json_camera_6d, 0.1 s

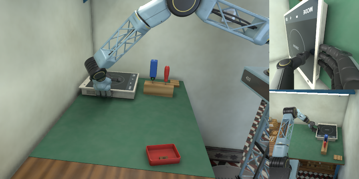R -166 -8 1124, 5 33 94, -10 94 -32, 29, tips 0 -27 176, 30 25 178, 0 25 178, -30 25 178. Base. Camera 557, 4 -90 -43
{"arm": {"position": [-0.166, -0.008, 1.124], "rotation": [0.994, 0.078, -0.082, -0.100, 0.941, -0.323], "gripper": 0.029, "thumb": [0.000, -0.027, 0.176], "index": [0.030, 0.025, 0.178], "middle": [0.000, 0.025, 0.178], "ring": [-0.030, 0.025, 0.178]}, "base": [0.000, 0.000, 0.000]}

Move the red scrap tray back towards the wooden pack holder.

{"arm": {"position": [-0.166, -0.007, 1.122], "rotation": [0.994, 0.078, -0.082, -0.100, 0.941, -0.323], "gripper": 0.028, "thumb": [0.000, -0.027, 0.176], "index": [0.030, 0.025, 0.178], "middle": [0.000, 0.025, 0.178], "ring": [-0.030, 0.024, 0.179]}, "base": [0.000, 0.000, 0.000]}
